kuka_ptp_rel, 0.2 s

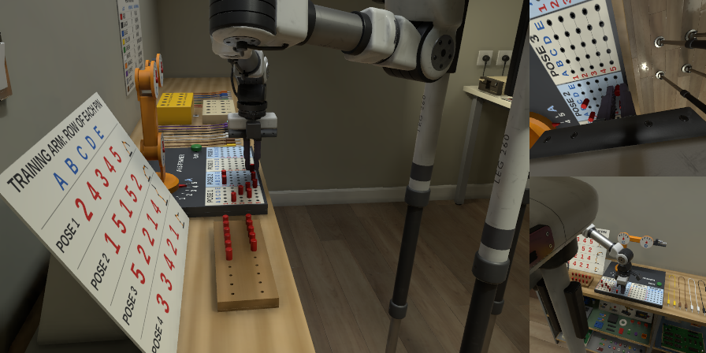R joints -28 103 107 133 93 68 -13, 525 -197 53, 0 -1 -100, -100 0 0, 10. Torso joints 659. Camera 610 815 430, -11 -92 -37, -99 11 1

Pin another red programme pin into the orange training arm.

PTP_REL {A1 0.36, A2 -0.57, A3 0.95, A4 -0.28, A5 1.00, A6 -0.33, A7 -0.26}
GRIP(0.0)
